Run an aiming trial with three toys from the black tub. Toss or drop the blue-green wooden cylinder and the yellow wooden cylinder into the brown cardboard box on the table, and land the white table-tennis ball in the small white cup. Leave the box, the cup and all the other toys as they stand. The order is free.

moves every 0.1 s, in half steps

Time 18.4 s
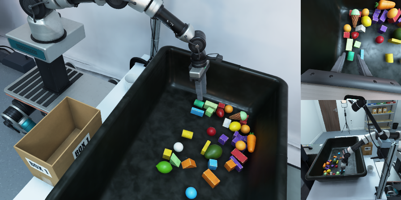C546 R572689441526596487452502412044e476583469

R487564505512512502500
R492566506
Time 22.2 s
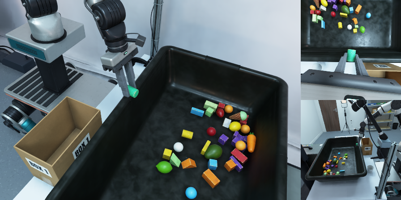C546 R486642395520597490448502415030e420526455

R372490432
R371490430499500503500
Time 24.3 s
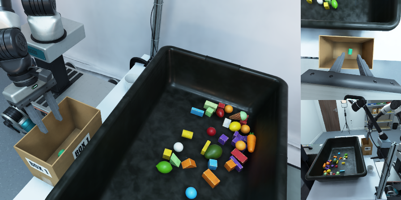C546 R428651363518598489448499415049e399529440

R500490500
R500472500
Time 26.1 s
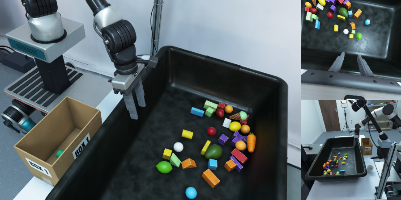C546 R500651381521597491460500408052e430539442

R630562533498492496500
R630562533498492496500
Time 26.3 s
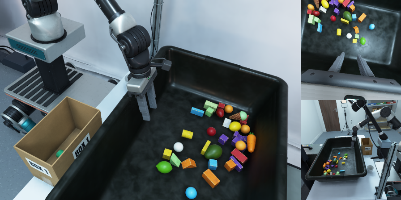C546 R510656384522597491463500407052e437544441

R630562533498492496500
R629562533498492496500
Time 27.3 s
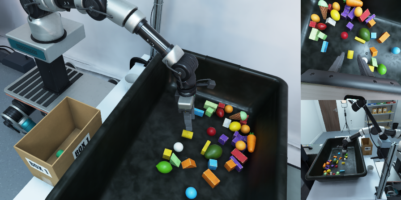C546 R551683394524597493471500404052e464582441

R504520500
hold
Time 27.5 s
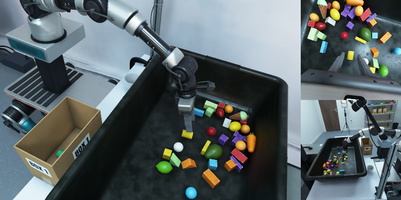C546 R552685395525597492471500404052e464583441

hold
hold
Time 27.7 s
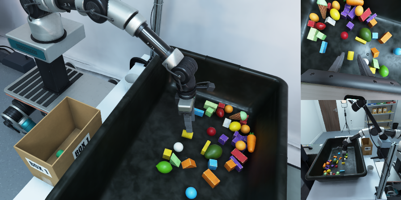C546 R552686395525596492471500404052e464584441

hold
R500516500
R499532498
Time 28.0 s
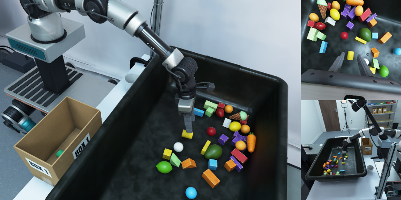C546 R552686394525596492471500404052e464584441

R497556499
R497566499500502500500
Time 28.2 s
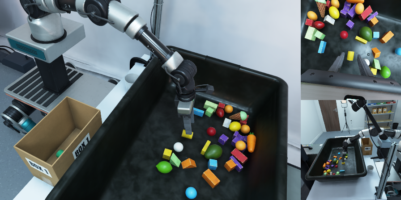C546 R552690394525597492471500404052e464587441

R499568498
R501560497
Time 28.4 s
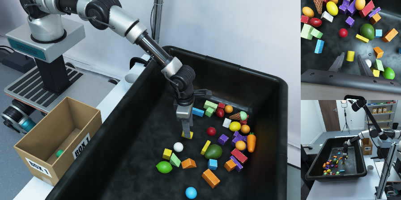C546 R552696394525597492470500405052e465590440

R500550500
R500540500
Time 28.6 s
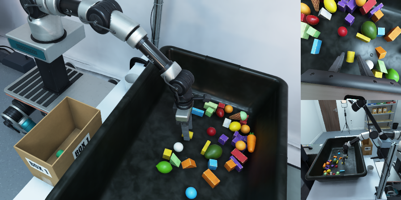C546 R552700394525597492470500405052e466594440

R500526500
hold
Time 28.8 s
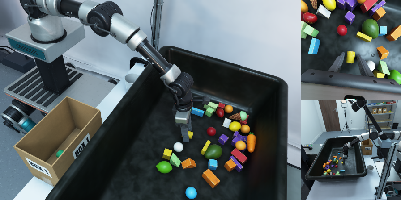C546 R552703394525597492470500405052e466596440

hold
R500500500500500500468
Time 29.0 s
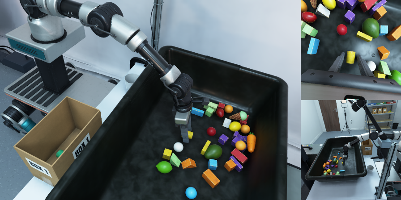C546 R552704394525597492470500405052e466596440

hold
hold
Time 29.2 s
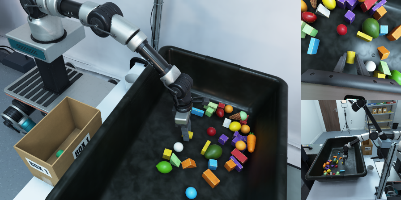C546 R552704394525597492470500405031e466597440

hold
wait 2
R500480500
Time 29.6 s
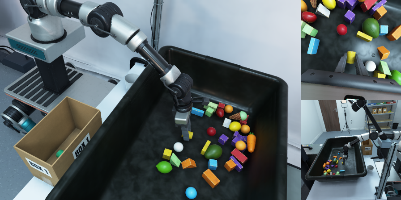C546 R552704394525597492470500405030e466597440

R500456500
R497418499
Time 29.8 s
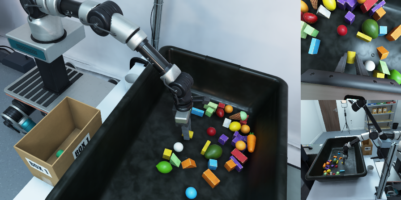C546 R552701394525596492470500405030e466594440

R488392498
R472374496501500502500
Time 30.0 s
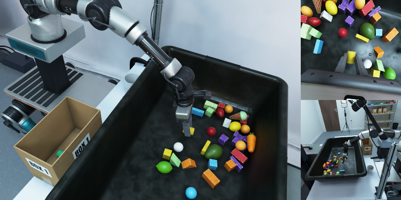C546 R551693394525596492470500405030e465588440

R450370495
R424380490
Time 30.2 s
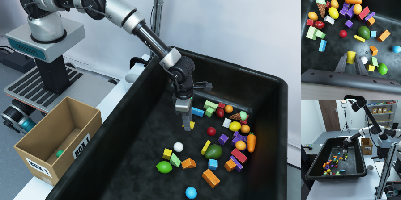C546 R548683394525597492470500405030e462578441

R403392486
R387406484502500504500
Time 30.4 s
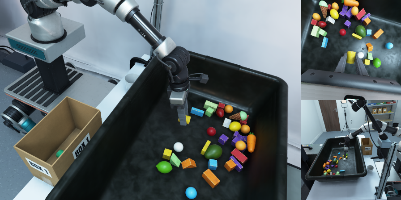C546 R541673393525596492470500405030e456567441

R378416481
R373420481
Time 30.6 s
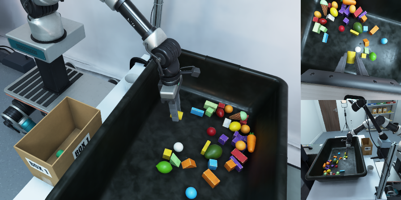C546 R532666391524597492470500405030e450557441

R373422481502500504500
R373422481
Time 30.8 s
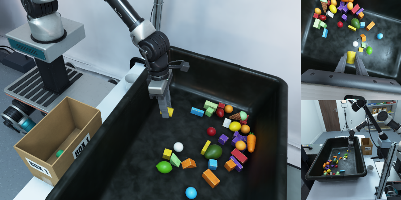C546 R522660389524597492470500405030e442549441

R373424481502500504500
R371424480
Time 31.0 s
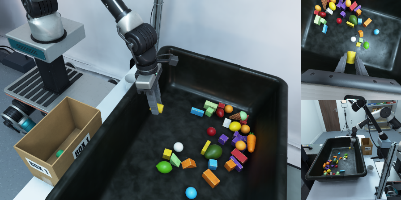C546 R511653388523597492470500405030e435542442

R371428480502500504500
R366444480
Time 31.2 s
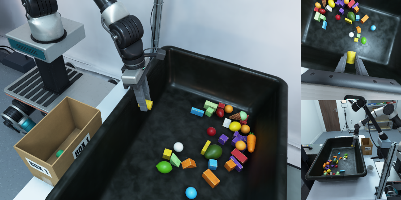C546 R501647386523597492470500405030e428536444

R360462480502498504500
R355478478
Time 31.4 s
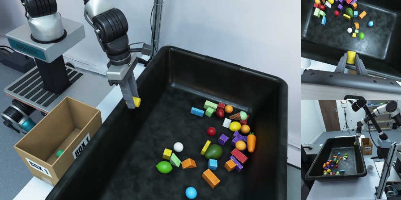C546 R490643384522597493470500405030e421532445

R353484479502500504500
R352488477
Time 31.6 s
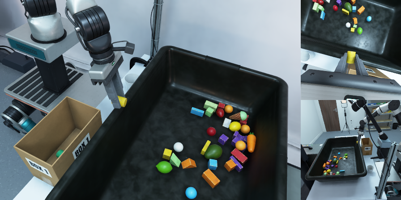C546 R478642382522597493471500404030e415529447

R353490479
R352494477502500504500
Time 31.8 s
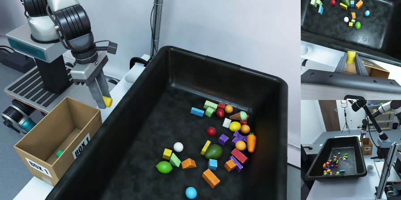C546 R466641381521597493470500405030e409526448

R355502478
R362522479
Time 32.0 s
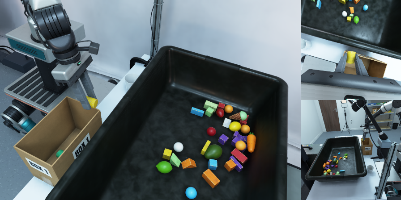C546 R454641379521598493470500405030e405525449

R378542481
R413554488
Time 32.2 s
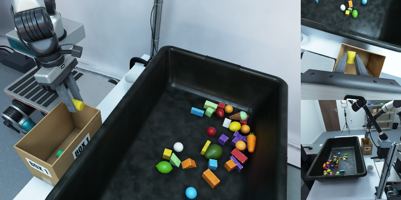C546 R444643377521598494470500405030e401524449

R450556495e481514471
R480542498
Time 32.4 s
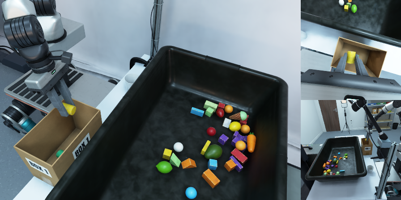C546 R438648376520598494470500405030e399525446

hold
hold
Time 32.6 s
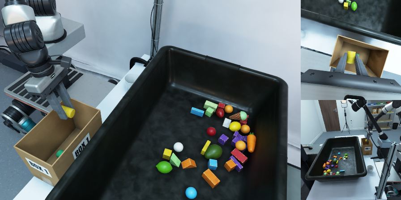C546 R437651376520598494470500405030e399526445

hold
hold
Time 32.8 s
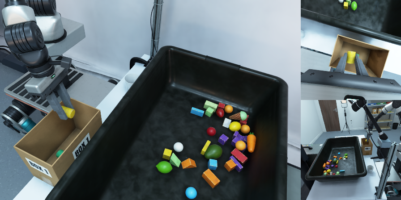C546 R437651376520598494470500405030e399526445

R500500500500500500519
hold
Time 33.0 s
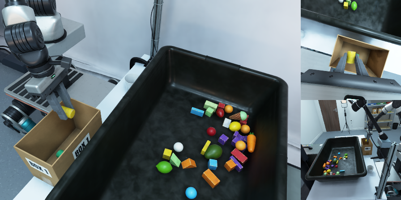C546 R437651376520598494470500405041e399526445

hold
hold
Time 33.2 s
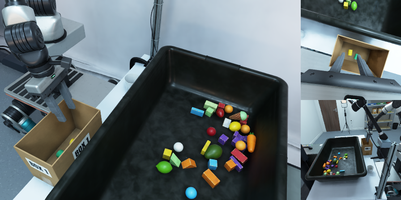C546 R437651376520598494470500405049e399526445

R502496499
R502480499
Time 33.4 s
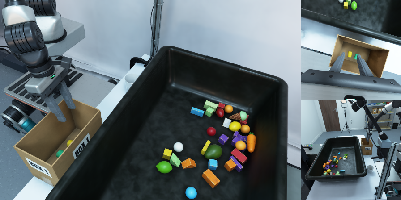C546 R437651376520598494470500405049e399526445

R506462500
R530444500500498500500
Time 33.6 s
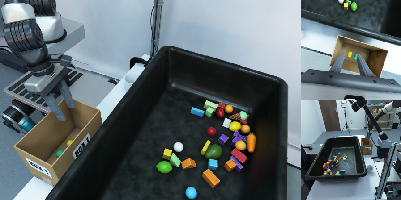C546 R438649376520598494470500405049e398526446

R563438500500494500500
R600458502499490498500
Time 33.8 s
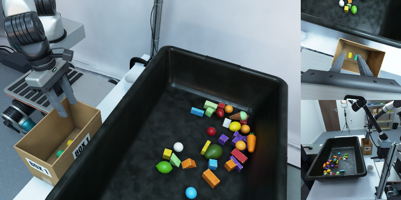C546 R440645376520598494471500404049e399525448

R624486501497486497503
R639510501497482497500
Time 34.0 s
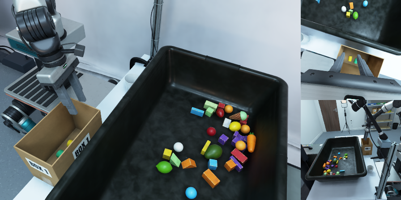C546 R451641376521598494475499403049e402525447

R643520501497478497505
R648522502496476495500
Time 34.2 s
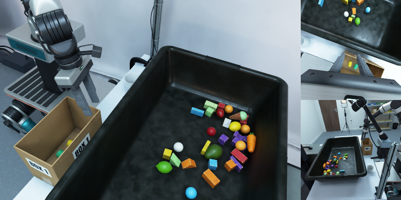C546 R462643376522597494480499402049e407528444

R648522502495474493506
R646526502495472493500
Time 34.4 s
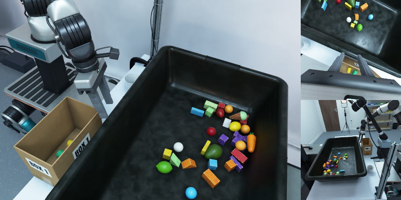C546 R474644376523597495487498401055e412531441

R644530503495472493500
R640544503495472493500
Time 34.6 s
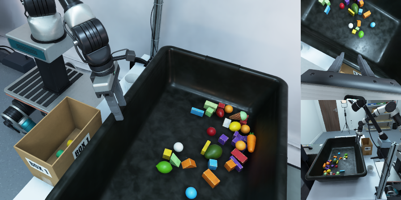C546 R486647377525597496495497400055e417535438

R635556503493472494504
R633566501493472494500
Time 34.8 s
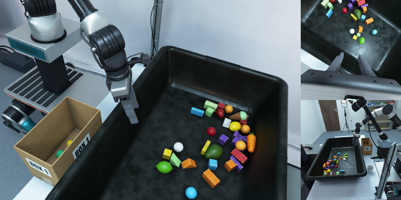C546 R497651377527596497503496400059e423541434

R631568502493472494500
R631570502495474493500
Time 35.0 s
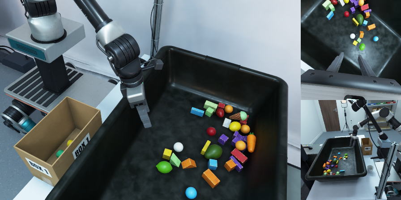C546 R508656377528596498511494401059e429548431

R628572501495474493503
R626578502496476495500
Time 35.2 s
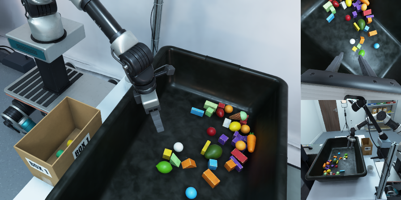C546 R518662377530595499518493402062e436556428

R622582502496478495500
R608586501496480495500
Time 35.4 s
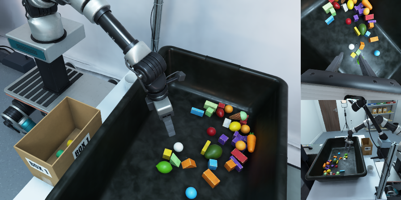C546 R528668378530595500525492404062e442566426

R593586500496484495500
R565576499
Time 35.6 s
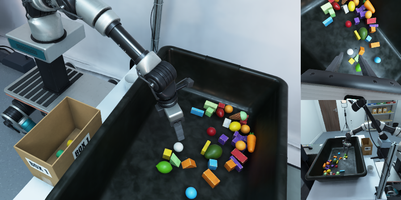C546 R536675378531595501530491405062e448576426

R539562499497494497500
R516542498
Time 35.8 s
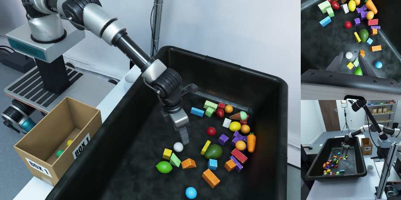C546 R541681378532595501532490406062e451583426

R506528498
hold
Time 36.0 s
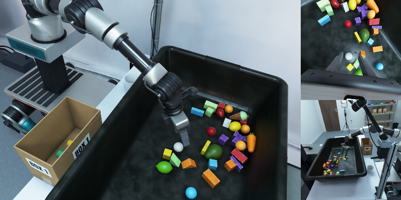C546 R541684378532595501532490406062e452585426

hold
R500502500
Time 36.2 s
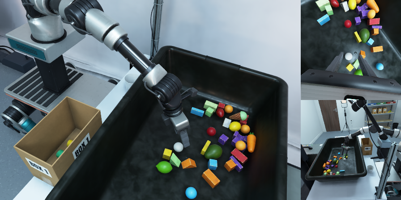C546 R541685378532595501532489406062e452586426

hold
hold
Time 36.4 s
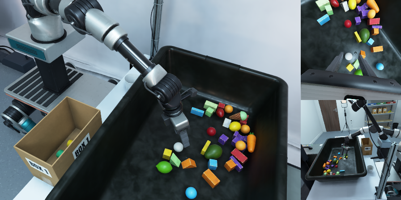C546 R541685378533595500532489406062e452586426

hold
R500514500
R497532499
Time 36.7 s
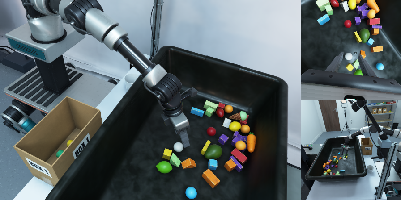C546 R541685378533595500532489406062e452586426

R497554499
R497568499
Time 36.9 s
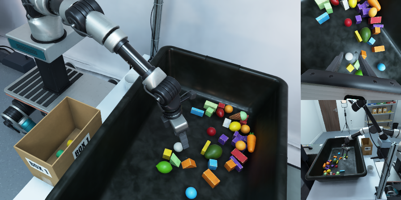C546 R541689378532595501532490406062e452588425

R499566498
R500562500
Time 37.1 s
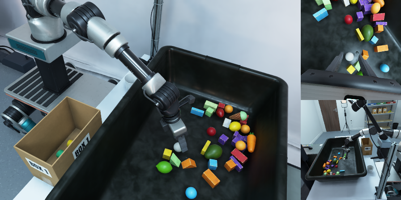C546 R541695378532595501532490406062e453592425

R500548500
R500540500
